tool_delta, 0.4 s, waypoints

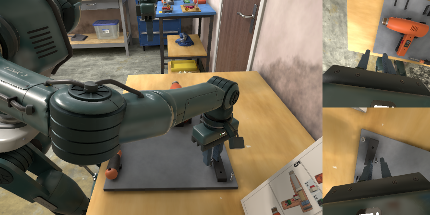R 121 452 400, 0 100 -1, -87 0 -49, 23. L -51 243 835, 0 100 0, -1 0 -100, 36. Base. Camera 497, -2 57 82, 100 4 0

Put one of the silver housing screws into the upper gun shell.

R500500500500500501484 L500500500500500499500 B500500500
